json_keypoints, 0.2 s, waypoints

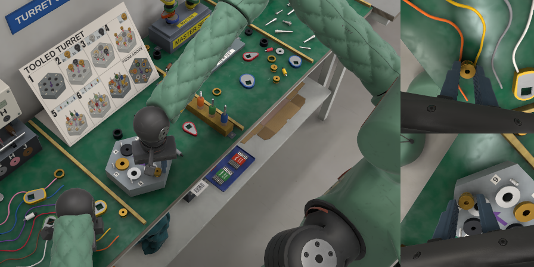R 540 274 89, 0 0 -100, 52 85 0, 29. L 509 524 26, 0 0 -100, 84 -54 0, 21. Base. Camera -23 643 1198, 42 -40 -82, -67 -74 2
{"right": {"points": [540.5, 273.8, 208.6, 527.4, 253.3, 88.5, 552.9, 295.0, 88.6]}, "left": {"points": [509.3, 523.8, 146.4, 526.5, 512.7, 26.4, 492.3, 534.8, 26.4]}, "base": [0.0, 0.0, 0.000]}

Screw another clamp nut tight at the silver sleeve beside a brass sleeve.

{"right": {"points": [554.6, 262.0, 242.2, 545.2, 239.7, 122.2, 561.5, 285.7, 122.3]}, "left": {"points": [512.5, 512.0, 178.6, 521.7, 507.1, 58.6, 503.5, 516.5, 58.6]}, "base": [0.1, -0.1, -0.001]}
